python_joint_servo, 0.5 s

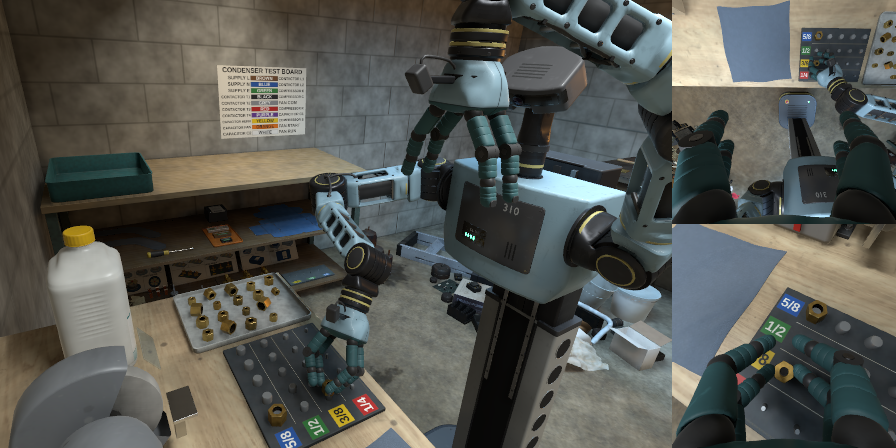R joints 82 27 -94 106 -134 60 -29, 532 28 56, 56 32 -77, 50 -87 0, 16, tips 19 -16 131, 19 16 131, -19 17 131, -19 -17 131. L joints 156 15 -132 60 -30 111 -59, 443 159 452, 0 0 -100, 0 -100 0, 112, tips 19 66 131, 19 -66 131, -19 -66 131, -19 66 131. Torso joints 713. Base. Camera 819 489 581, -49 -78 -38, -86 52 5
right.servo_j([1.423, 0.469, -1.647, 1.844, -2.337, 1.054, -0.514])
right.gripper.move(0.016)
right.move_thumb(0.019, -0.016, 0.131)
right.move_index(0.019, 0.016, 0.131)
right.move_middle(-0.019, 0.017, 0.131)
right.move_ring(-0.019, -0.017, 0.131)
left.servo_j([2.723, 0.267, -2.311, 1.039, -0.520, 1.942, -1.028])
left.gripper.move(0.112)
left.move_thumb(0.019, 0.066, 0.131)
left.move_index(0.019, -0.066, 0.131)
left.move_middle(-0.019, -0.066, 0.131)
left.move_ring(-0.019, 0.066, 0.131)
torso.move(0.713)
base.move(0.000, 0.000, 0.000)

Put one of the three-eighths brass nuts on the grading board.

right.servo_j([1.408, 0.468, -1.657, 1.832, -2.347, 1.031, -0.527])
right.gripper.move(0.017)
right.move_index(0.019, 0.017, 0.131)
right.move_middle(-0.019, 0.010, 0.129)
right.move_ring(-0.019, -0.010, 0.129)
